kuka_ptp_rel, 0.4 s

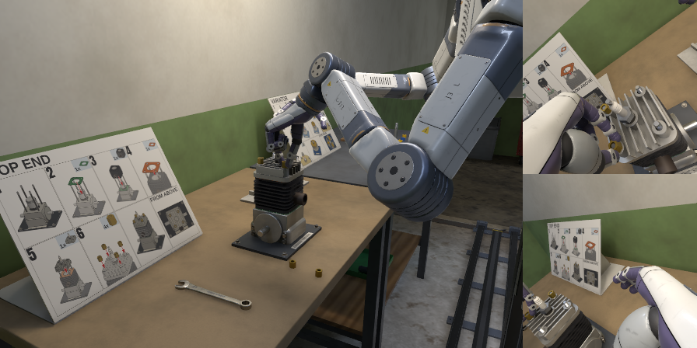R joints 8 52 -23 112 85 -37 29, 490 -161 252, -7 82 -57, 100 9 0, 96, tips 15 -20 119, 21 114 120, 4 115 121, -13 115 118, -28 112 97. L joints 26 22 -47 120 11 -93 44, 477 57 213, 0 0 -100, -99 16 0, 0, tips 9 -37 125, 21 -57 126, 7 -45 71, -10 -41 62, -22 -41 56. Torso joints 901. Base. Camera 269 975 469, 26 -92 -29, -96 -28 0

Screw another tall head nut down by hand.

R: PTP_REL {A1 -0.09, A2 0.06, A3 0.06, A4 0.05, A5 0.08, A6 0.04, A7 -0.06}
L: PTP_REL {A1 0.00, A2 -0.03, A3 -0.04, A4 0.05, A5 -0.05, A6 -0.06, A7 0.03}
L: SET_thumb({thumb_x -9.5, thumb_y 13.1, thumb_z 3.3})
L: SET_index({index_x 7.2, index_y -11.1, index_z 3.9})
